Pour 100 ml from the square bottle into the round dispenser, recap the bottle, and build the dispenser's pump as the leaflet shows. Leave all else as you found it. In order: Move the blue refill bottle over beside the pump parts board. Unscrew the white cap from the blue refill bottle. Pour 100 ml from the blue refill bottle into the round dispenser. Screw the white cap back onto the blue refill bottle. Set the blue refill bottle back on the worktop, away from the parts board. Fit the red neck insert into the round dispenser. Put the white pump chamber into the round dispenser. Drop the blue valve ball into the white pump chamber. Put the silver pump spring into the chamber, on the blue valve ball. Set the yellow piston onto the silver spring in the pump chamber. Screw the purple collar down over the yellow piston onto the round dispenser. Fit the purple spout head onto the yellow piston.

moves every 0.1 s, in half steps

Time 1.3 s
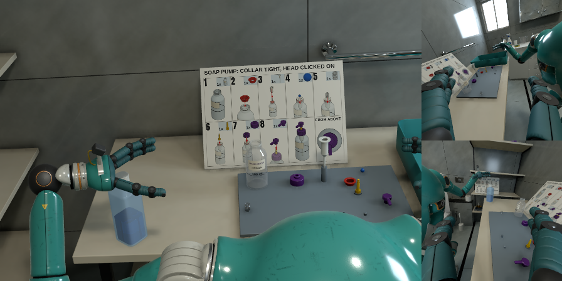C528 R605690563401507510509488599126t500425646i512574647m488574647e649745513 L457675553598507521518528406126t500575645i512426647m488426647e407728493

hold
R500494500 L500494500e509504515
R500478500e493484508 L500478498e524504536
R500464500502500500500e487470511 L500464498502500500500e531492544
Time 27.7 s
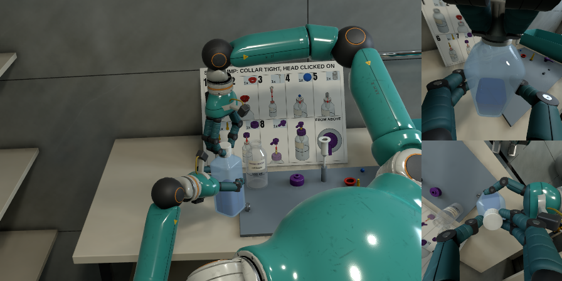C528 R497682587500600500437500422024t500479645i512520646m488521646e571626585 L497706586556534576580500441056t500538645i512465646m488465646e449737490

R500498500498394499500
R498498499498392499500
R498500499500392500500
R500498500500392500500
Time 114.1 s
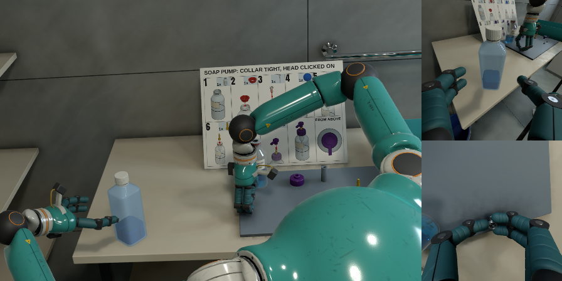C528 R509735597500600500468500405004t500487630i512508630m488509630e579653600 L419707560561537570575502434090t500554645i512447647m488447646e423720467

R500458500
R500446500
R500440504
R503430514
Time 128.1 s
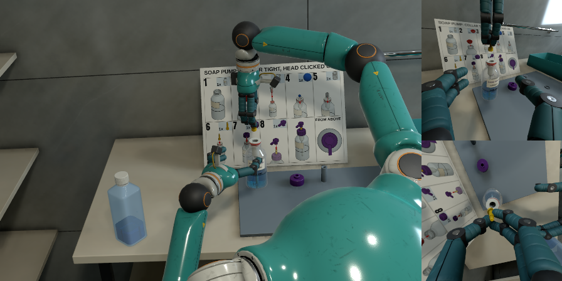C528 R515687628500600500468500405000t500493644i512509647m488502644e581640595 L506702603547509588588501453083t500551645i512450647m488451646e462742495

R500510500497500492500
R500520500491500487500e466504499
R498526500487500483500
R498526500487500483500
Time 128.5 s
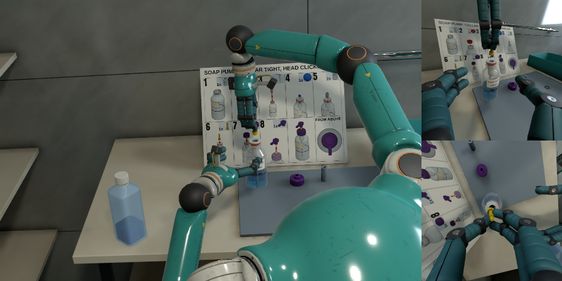C528 R515690628509599494468497405000t500493644i512509647m488502644e575641595 L506702603547509588588501453083t500551645i512450647m488451646e462742495

R500526500491500487500
R500522500495500492500
R500520500
R500520500
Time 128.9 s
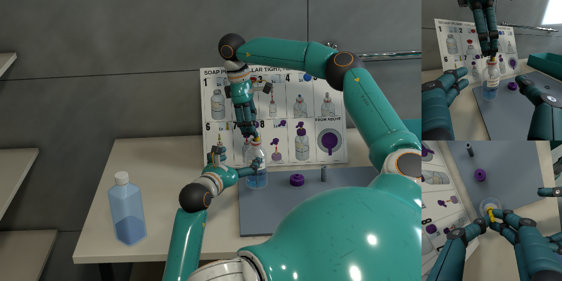C528 R515695628515598489467494406000t500493644i512508647m488502644e569644595 L506702603547509588588501453083t500551645i512450647m488451646e462742495

R502522500
R502522500
R502516500
Rt500507498i500486494
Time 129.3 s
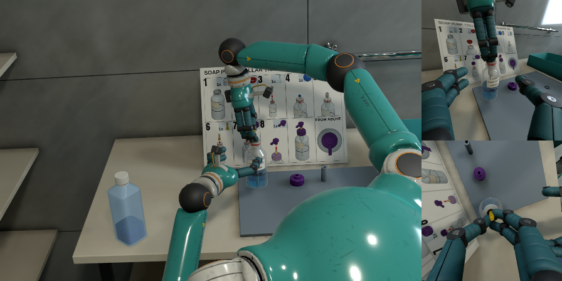C528 R515698628515598489467495406000t500494644i512509647m488502644e570645596 L506702603547509588588501453083t500551645i512450647m488451646e462742495

hold
hold
hold
R500502502500500500500
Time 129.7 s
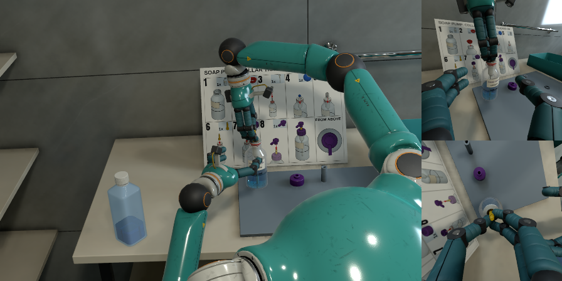C528 R515698628515598489467495406000t500494644i512509647m488502644e570645596 L506702603547509588588501453083t500551645i512450647m488451646e462742495

hold
R500502500
hold
hold
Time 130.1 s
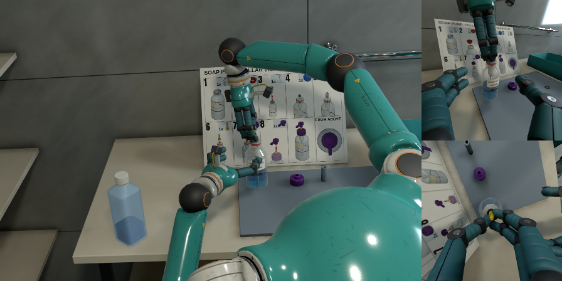C528 R515698628515598489467495406000t500494645i512509647m488502644e570645596 L506702603547509588588501453083t500551645i512450647m488451646e462742495

hold
R500500500
hold
hold
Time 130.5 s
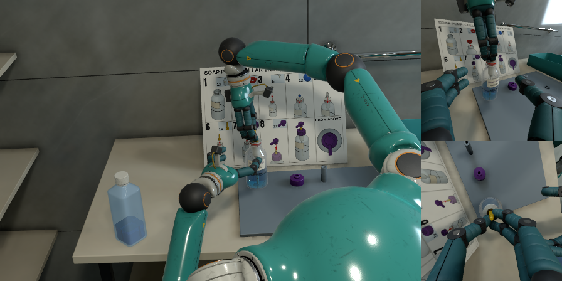C528 R515698628515598489467495406000t500493645i512508647m488502644e570645596 L506702603547509588588501453083t500551645i512450647m488451646e462742495

hold
Rt500504498i500491496m500498499
Rt500501500i500499500m500499500
Rt500499500i500501500m500501500
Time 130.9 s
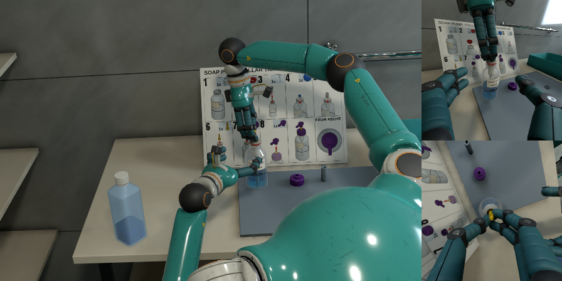C528 R515698628515598489467495406000t500493645i512509647m488502644e570645596 L506702603547509588588501453083t500551645i512450647m488451646e462742495

Rt500498500i500502500m500503500
Rt500496500i500503499m500504500
Rt500493500i500506499m500508500
Rt500483500i500514499m500517501
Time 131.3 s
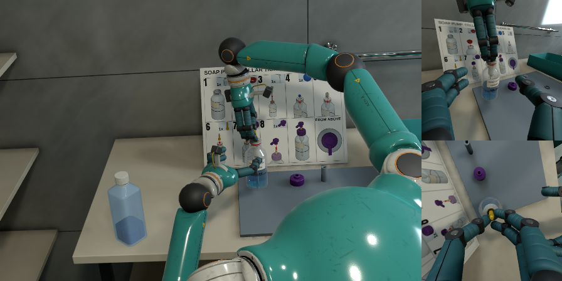C528 R515698628515598489467495406001t500490645i512512647m488505644e570645596 L506702603547509588588501453083t500551645i512450647m488451646e462742495

Rt500476500i500520500m500524502
Rt500482500i500516500m500521502
hold
hold
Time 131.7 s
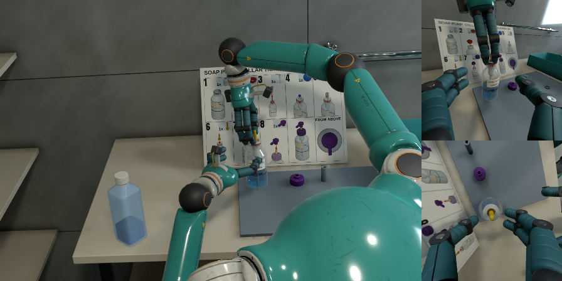C528 R515698628515598489467495406046t500467645i512531647m488529647e570645596 L506702603547509588588501453083t500551645i512450647m488451646e462742495

hold
hold
Rm500501500
R500496500
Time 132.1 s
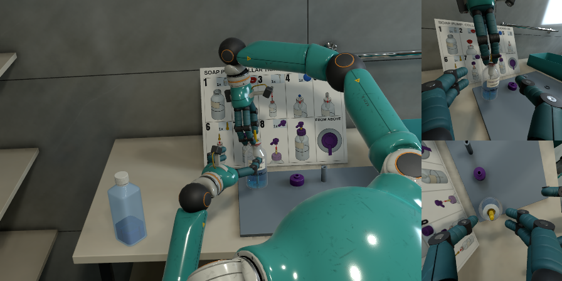C528 R515698628515598489467495406048t500467645i512532646m488531647e570645596 L506702603547509588588501453083t500551645i512450647m488451646e462742495

R500484500
R500468502
R502456500
R506454499506500502500
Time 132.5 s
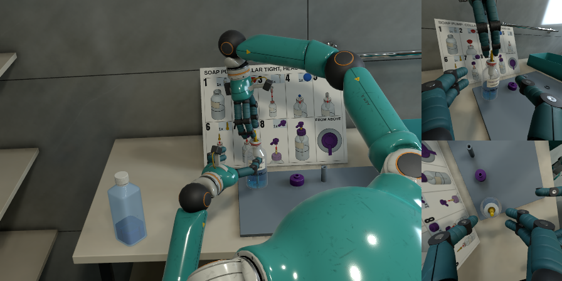C528 R515691628515598489467495406048t500467645i512532646m488532647e569643594 L506702603547509588588501453083t500551645i512450647m488451646e462742495

R518464496515500509500
R535480493523500516500
R553502490529500518500
R563526487530498521500
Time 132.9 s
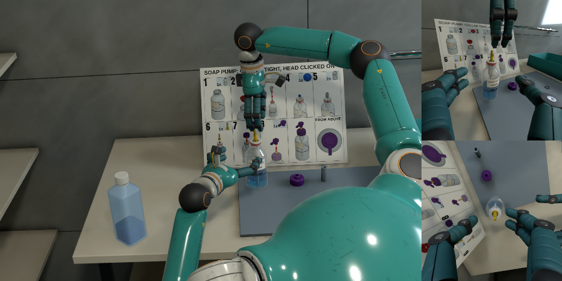C528 R521687627507600502467505406048t500467645i512532646m488532647e587638594 L506702603547509588588501452083t500551645i512450647m488451646e462742495

R568546484532498521500
R568560482530498521500
R568570482527498518500
R562576483521498514500
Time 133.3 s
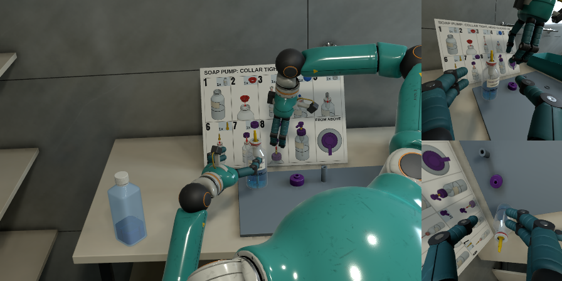C528 R537700624490595529466524409048t500467645i512532646m488532647e615643592 L506702603547509588588501452083t500551645i512450647m488451646e462742495

R553578484517498511500
R541570487511498509500
R529552492508498505500
R516534495504498502500
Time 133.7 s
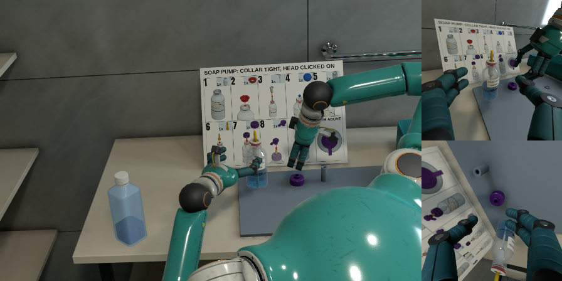C528 R546714622484591539465531412048t500467645i512532646m488532647e628650588 L506702603547509588588501452083t500551645i512450647m488451646e462742495

R508516497
hold
R500500500
hold
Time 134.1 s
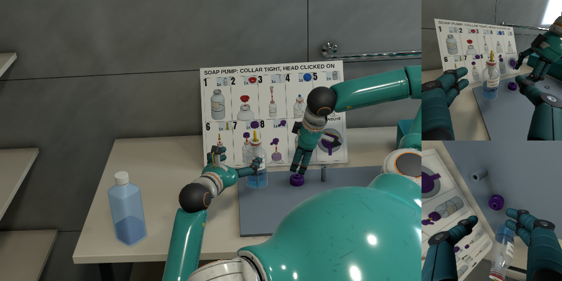C528 R547716622483591539465532412048t500467645i512532646m488532647e630651587 L506702603547509588588501453083t500551645i512450647m488451646e462742495

R498504504496500498500
R497512508490500495500e483490507
R497520512485500493500
R495522514477500490500
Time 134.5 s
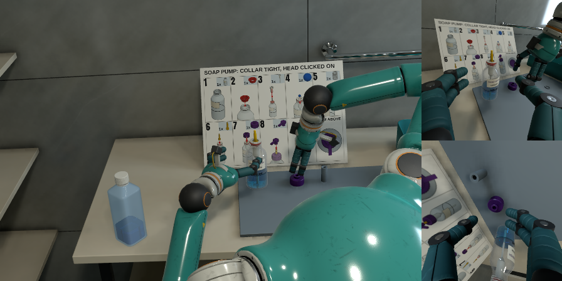C528 R547719623486593533466527410048t500467645i512532646m488532647e626650589 L506702603547509588588501453083t500551645i512450647m488451646e462742495

R495524514471502488500
R493524515469502485500
R493524513471500486500
R495522510473500488500
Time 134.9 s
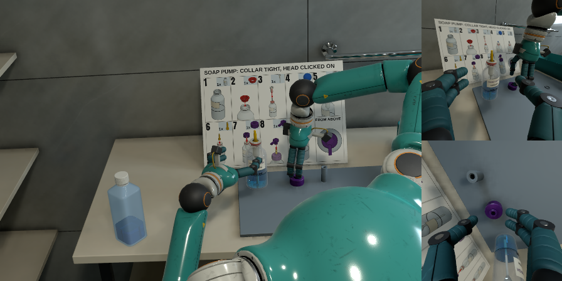C528 R546724626496599511467509406048t500467645i512532646m488532647e616650594 L506702603547509588588500453083t500551645i512450647m488451646e463742495

R497522508479500492500
R500526504488500495500
R500530502494500498500
R500528500
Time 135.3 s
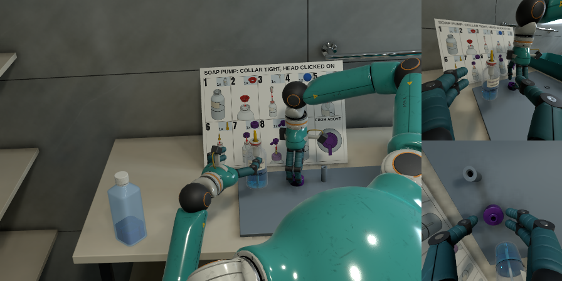C528 R545729626500600500467500406048t500467645i512532646m488532647e610652596 L506702603547509588588500453083t500551645i512450647m488451646e463742495

R500524498
hold
R500504500
hold
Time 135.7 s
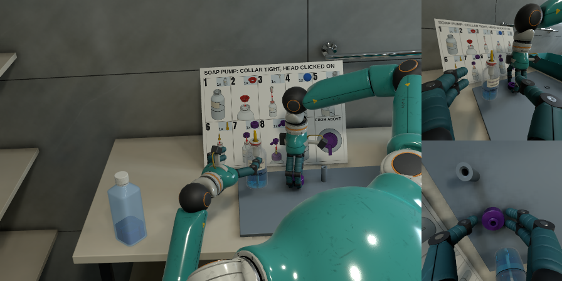C528 R545733626500600499467499406048t500467645i512532646m488532647e610653597 L506702603547509588588501453083t500551645i512450647m488451646e462742495

hold
Rt500505500i500495500m500495500
hold
Ri500495500m500495500
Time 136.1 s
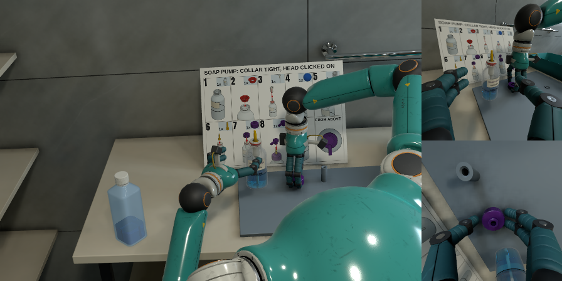C528 R545733626500600499467499405042t500470645i512529646m488529647e610653597 L506702603547509588588501453083t500551645i512450647m488451646e462742495

Rt500505500i500495500m500495500
Rt500505500i500495500m500495500
Rt500505500i500495500m500495500
Rt500499500i500499500m500499500
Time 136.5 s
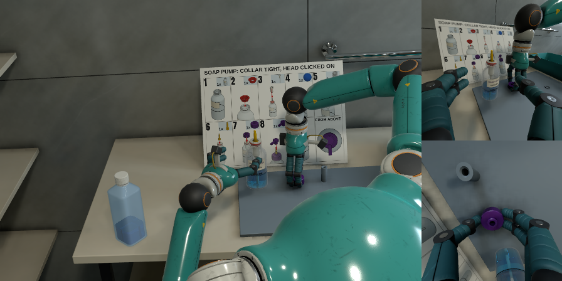C528 R545733626500600499467500405034t500474645i512525647m488525647e610653597 L506702603547509588588501453083t500551645i512450647m488451646e462742495

Rt500505499i500497499m500496499
Rt500512496i500492497m500492497
Rt500518494i500488496m500488496
hold
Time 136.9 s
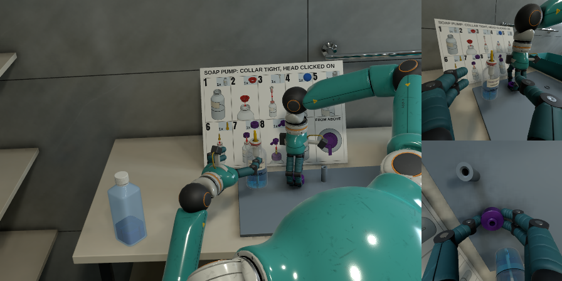C528 R545733626500600499467500405031t500475645i512523646m488523646e610653597 L506702603547509588588501453083t500551645i512450647m488451646e462742495

Ri500488497m500488497
hold
hold
R500476500 L507514513t500505500i500495500m500495500
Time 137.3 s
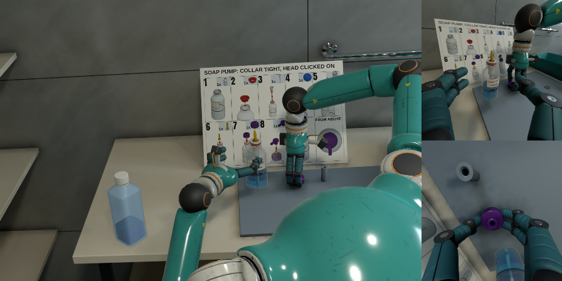C528 R545733626500600499467500406031t500476645i512523646m488523646e610653597 L506702603547509588588501453083t500551645i512450647m488451646e462742495

R500454500500498500500 L514530527
R500446502500488500500 L519544540
R498448502500472498500e503480492 L522554546t500502500m500498500
R494450501500446500500e496484496 L522548546
